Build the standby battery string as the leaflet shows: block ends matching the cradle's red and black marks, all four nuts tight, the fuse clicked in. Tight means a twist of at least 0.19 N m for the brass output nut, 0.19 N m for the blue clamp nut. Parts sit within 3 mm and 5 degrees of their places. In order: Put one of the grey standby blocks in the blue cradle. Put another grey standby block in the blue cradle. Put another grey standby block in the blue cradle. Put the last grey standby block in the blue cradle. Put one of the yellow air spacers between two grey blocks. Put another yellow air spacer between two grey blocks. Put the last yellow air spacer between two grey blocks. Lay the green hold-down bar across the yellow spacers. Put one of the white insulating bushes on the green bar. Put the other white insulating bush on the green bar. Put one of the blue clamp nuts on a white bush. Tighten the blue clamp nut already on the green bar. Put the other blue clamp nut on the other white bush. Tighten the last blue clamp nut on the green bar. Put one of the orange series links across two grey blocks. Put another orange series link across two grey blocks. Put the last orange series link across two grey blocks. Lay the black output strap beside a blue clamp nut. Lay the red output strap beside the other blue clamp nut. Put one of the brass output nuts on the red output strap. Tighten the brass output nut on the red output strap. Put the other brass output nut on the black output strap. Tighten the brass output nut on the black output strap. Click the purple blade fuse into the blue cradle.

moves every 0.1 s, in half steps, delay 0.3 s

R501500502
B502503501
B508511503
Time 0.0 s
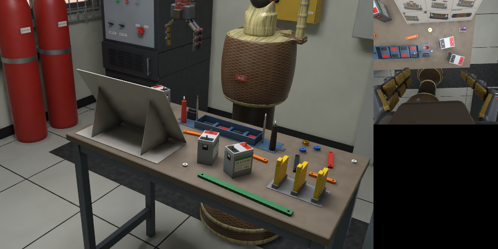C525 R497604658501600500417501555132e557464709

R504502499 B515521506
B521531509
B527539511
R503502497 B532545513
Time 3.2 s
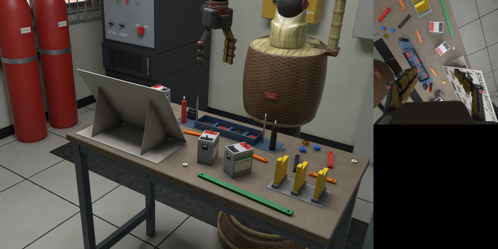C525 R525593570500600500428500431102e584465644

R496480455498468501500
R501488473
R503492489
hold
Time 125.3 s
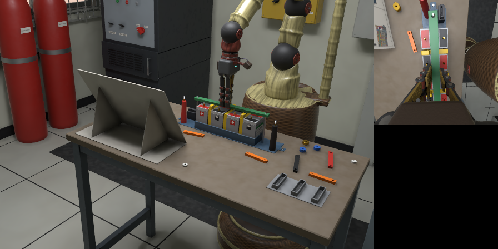C525 R544647614501600499556500583021e607513676

R503502503
R503504503
R502506501
R502506501
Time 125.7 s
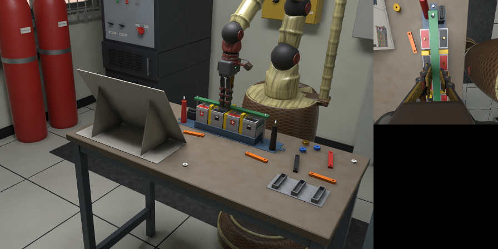C525 R544647614500600500556500583021e607513676

R502504501
R502504501
R502504501
R504504501
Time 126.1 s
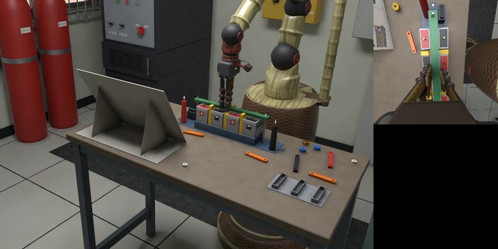C525 R544649614500600500556500583021e606514675

R504504501
R502504501
R502504501
R502504501
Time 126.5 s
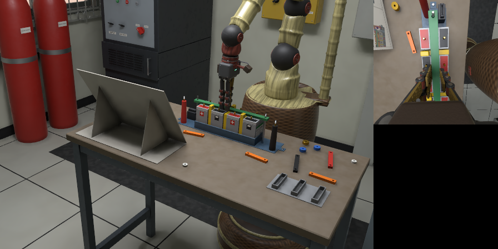C525 R544650614500600500556500583021e605514675

hold
hold
R502500501500500500510
R502500501500500500506
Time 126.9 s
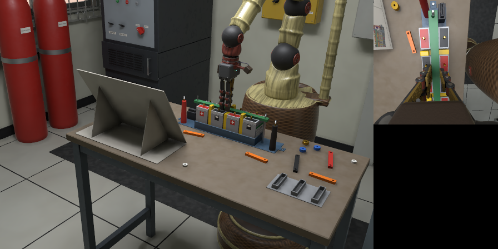C525 R544650614500600500556500583021e605514675

hold
hold
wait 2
R502500501
hold
